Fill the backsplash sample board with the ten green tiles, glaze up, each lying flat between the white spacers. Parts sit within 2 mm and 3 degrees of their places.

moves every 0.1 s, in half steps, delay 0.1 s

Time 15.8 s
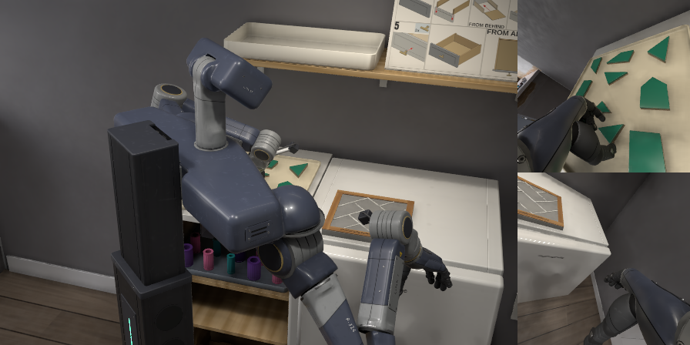C528 R583715528500600500585500553096t515488623i521606624m504606625r487607622l472604602e549713455 L494731663500600500544500410029t514483624i515423625m506457574r490460566l479461560e435659661

L498506498
L500506498
L500506498
L498506500
L498506500
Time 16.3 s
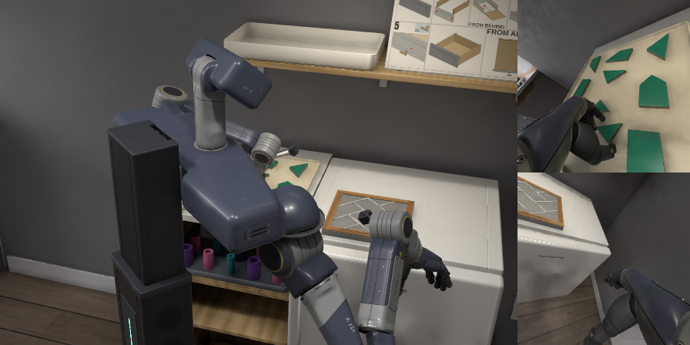C528 R583715528500600500585500553096t515488623i521606624m504606625r487607622l472604602e549713455 L494733663500600500544500410029t514483624i515423625m506457574r490460566l479461560e435660661

L498506500
L500504498
L500504498
L498506498
L498506498
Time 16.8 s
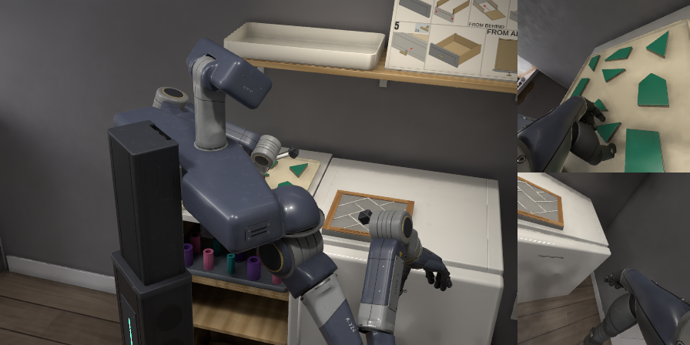C528 R583715528500600500585500553096t515488623i521606624m504606625r487607622l472604602e549713455 L494735663500600500544500410029t514483624i515423625m506457574r490460566l479461560e436661661

L498500500t501499500
hold
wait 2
L498500498
hold
hold
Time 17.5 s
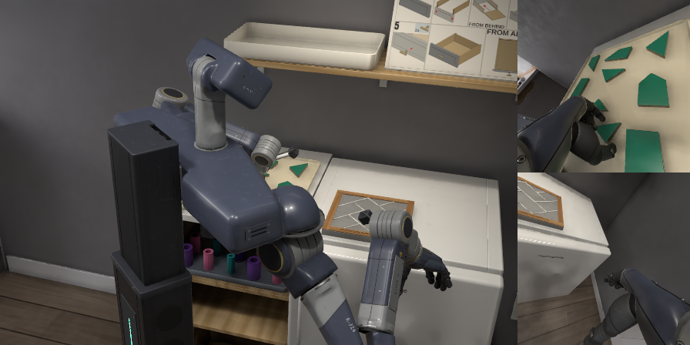C528 R583715528500600500585500553096t515488623i521606624m504606625r487607622l472604602e549713455 L494734663500600500544500410028t515483624i515423625m506457574r490460566l479461560e435661661

L498498498
Lt500497500i500502500
Lt500495500i500505500
hold
Lt500496500i500505500
Lt500496500i500504500
Lt500496500i500505500
Lt500496500i500505500
